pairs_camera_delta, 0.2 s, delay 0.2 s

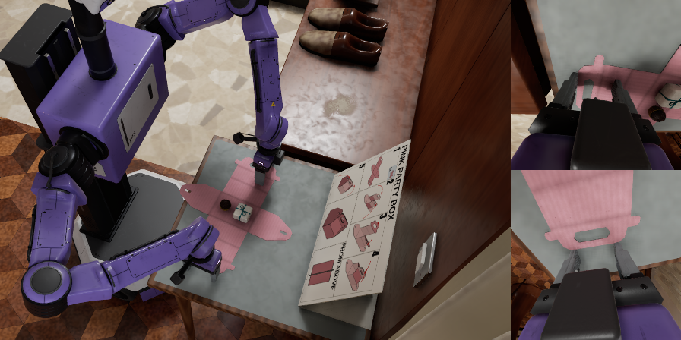R -141 266 1345, -6 53 84, 91 37 -18, 65. L 28 4 1514, -7 55 83, -42 74 -53, 65. Base. Camera 2052, 5 -52 -85

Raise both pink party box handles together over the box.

R: position x=+1 y=-4 z=-3 rotation rx=+0.4 ry=+0.1 rz=-0.1 grip=+1 | L: position x=+0 y=-1 z=-6 rotation rx=-0.9 ry=-0.4 rz=+0.1 grip=-1 | base forward=+0 left=+0 turn_left=+0.0
